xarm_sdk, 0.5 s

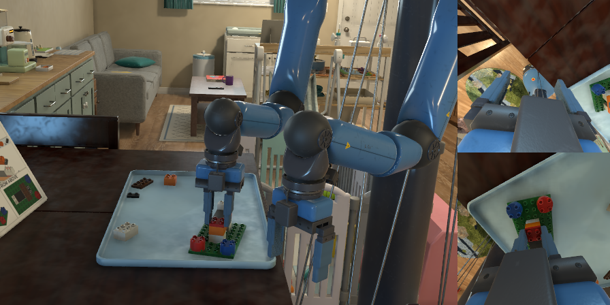R 484 -60 64, 1 -1 -100, 63 -78 1, 31. L 536 217 100, 0 0 -100, 0 -100 0, 94. Base. Camera 1182 784 547, -62 -73 -29, -77 64 4
right.set_servo_cartesian([484.3, -59.6, 63.8, 179.3, 0.0, 39.0])
right.set_gripper_position(278)
left.set_servo_cartesian([536.3, 217.3, 99.7, 180.0, 0.1, 0.0])
left.set_gripper_position(850)
base.move(0.0, 0.0, 0.0)

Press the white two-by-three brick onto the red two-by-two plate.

right.set_servo_cartesian([484.0, -59.8, 63.2, 179.5, 0.1, 39.0])
right.set_gripper_position(405)
left.set_servo_cartesian([536.0, 217.4, 100.0, 180.0, 0.1, 0.0])
base.move(0.1, 0.1, 0.0)
